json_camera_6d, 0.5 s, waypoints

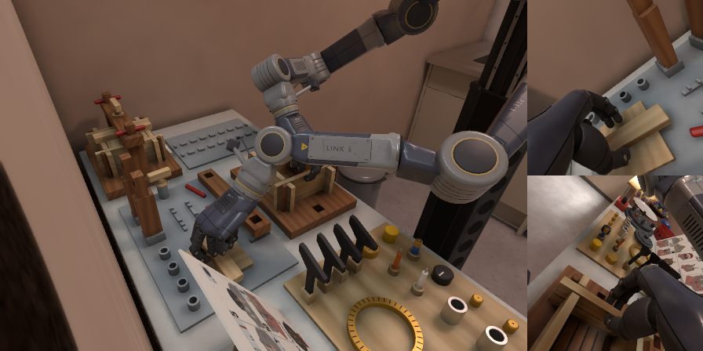R 100 -7 766, 5 84 54, 54 43 -72, 9, tips 14 34 124, 24 58 125, 6 58 125, -10 42 56, -22 42 51. L -92 145 650, -6 83 55, 81 -28 52, 38, tips 15 -20 124, 24 -73 125, 6 -73 125, -10 -40 66, -22 -39 60. Base. Camera 549, 0 -81 -59
{"right": {"position": [0.100, -0.007, 0.766], "rotation": [0.842, -0.326, 0.430, 0.537, 0.432, -0.724], "gripper": 0.009, "thumb": [0.014, 0.034, 0.124], "index": [0.024, 0.058, 0.125], "middle": [0.006, 0.058, 0.125], "ring": [-0.010, 0.042, 0.056], "little": [-0.022, 0.042, 0.051]}, "left": {"position": [-0.092, 0.145, 0.650], "rotation": [-0.581, -0.477, 0.659, 0.811, -0.276, 0.516], "gripper": 0.038, "thumb": [0.015, -0.020, 0.124], "index": [0.024, -0.073, 0.125], "middle": [0.006, -0.073, 0.125], "ring": [-0.010, -0.040, 0.066], "little": [-0.022, -0.039, 0.060]}, "base": [0.000, 0.000, 0.000]}

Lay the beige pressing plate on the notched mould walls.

{"right": {"position": [0.088, -0.033, 0.760], "rotation": [0.880, -0.285, 0.381, 0.473, 0.443, -0.762], "gripper": 0.030, "thumb": [0.014, 0.024, 0.124], "index": [0.023, 0.068, 0.125], "middle": [0.006, 0.068, 0.125], "ring": [-0.010, 0.041, 0.060], "little": [-0.022, 0.040, 0.055]}, "left": {"position": [-0.093, 0.154, 0.657], "rotation": [-0.586, -0.476, 0.656, 0.807, -0.272, 0.523], "gripper": 0.013, "thumb": [0.015, -0.027, 0.124], "index": [0.024, -0.064, 0.125], "middle": [0.006, -0.065, 0.125], "ring": [-0.010, -0.040, 0.065], "little": [-0.021, -0.039, 0.059]}, "base": [0.000, 0.000, 0.000]}
